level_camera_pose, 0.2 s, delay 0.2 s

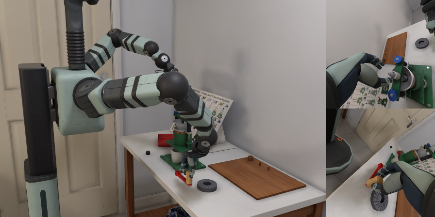R 99 528 1112, -1 100 0, -41 0 91, 19, tips 13 22 104, 20 53 105, 5 55 105, -8 36 47. L 89 308 1395, 1 100 0, -97 1 26, 37, tips 13 -15 104, 20 -64 105, 5 -64 105, -8 -34 56. Base. Camera 609, 0 24 97, 100 0 0
R525632528499600500459500591019t500500500i500500500m500500500r500500500 L522577599501600500403501526037t500500500i500500500m500500500r500500500 B500500500

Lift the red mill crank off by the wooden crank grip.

R525638528500600500459499591004t502518494i499490497m500490496 Li500499500
